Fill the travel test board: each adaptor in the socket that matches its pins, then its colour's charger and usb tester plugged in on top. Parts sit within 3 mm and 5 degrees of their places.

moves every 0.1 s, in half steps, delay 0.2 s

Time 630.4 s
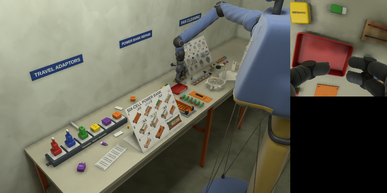C533 R569762729507599512558487580032t500472658i515526660m485526660e647620754

R449508535499598513500e490524497
R452506534499604513500e490522497
R456506532498604511500
R454508531498606511500
R451514532498602508500
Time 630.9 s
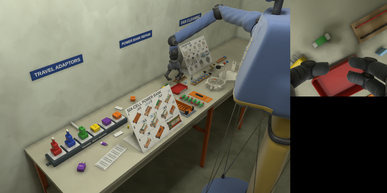C533 R556765738504600505600496507033t500472658i515527660m485527660e645626753

R451520532496594507500
R466530522497566505500
R487536511500536504500e483526493
R497526501501516503500e491516495
R497510498501508503500
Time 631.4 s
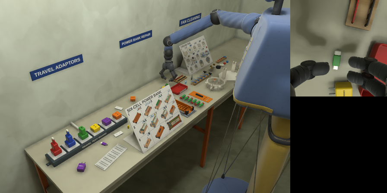C533 R546772745501600500581499441033t500472658i515527660m485527660e640634751

R501502498
hold
R502498497
hold
hold
hold
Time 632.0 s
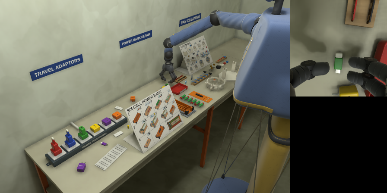C533 R546774745500600500579500438033t500472658i515527660m485527660e640636751

R503510499t500502500i500499500m500499500
R502524501501500498500t500503499i500497499m500497499
R502530501t500501500i500499500m500499500
R502526501i500499500
R503518499
R502512497
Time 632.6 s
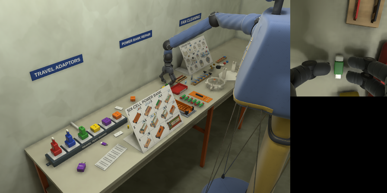C533 R546780746501600500579499439030t500474658i515526660m485525660e638639750

R502506497
R501502498
hold
hold
hold
hold
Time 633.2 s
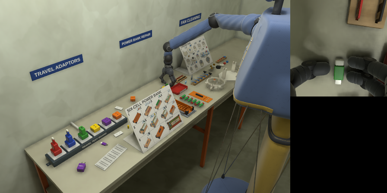C533 R546782746501600500579500439030t500473658i515525660m485526660e638640749

hold
Rt500504500i500495500m500495500
R502500497
Ri500495500m500495500
R502500497t500503500i500495500m500495500
Ri500495500m500495500
Rt500503500i500495500
Rt500503500i500495500m500496500
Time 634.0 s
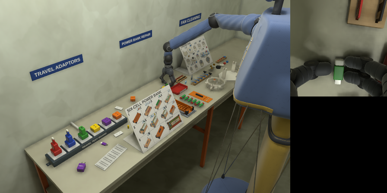C533 R546783746501600500579500439018t500478658i515519660m485519660e638640749

Rt500499500i500499500m500499500
Rt500503498i500497498m500497498
Rt500509495i500493496m500493496
Rt500513493i500490495m500490495
hold
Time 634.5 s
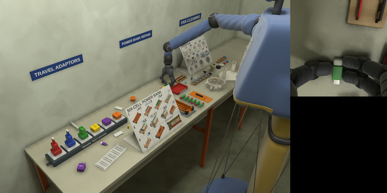C533 R546783746501600500579500439014t500480657i515515659m485516659e638640749

R501494498t500512495i500489496m500489496
R501476498
R500452496t500512494
R501424494
R507400492e521454512
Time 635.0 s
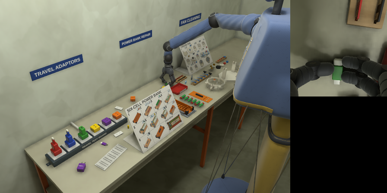C533 R546779746500600500579500439013t500480658i515515660m485515659e639638750

R508380486e522444513
R510368483e525442512
R512364479e526444511
R514362476e532446509
R519368467e525448508
